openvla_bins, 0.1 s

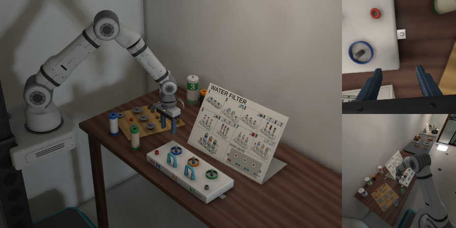R -11 66 2250, 0 85 53, -66 -40 64, 57. Base. Camera 1375, 0 -84 -54

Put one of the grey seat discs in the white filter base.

116 123 141 128 128 128 131 128 128 128
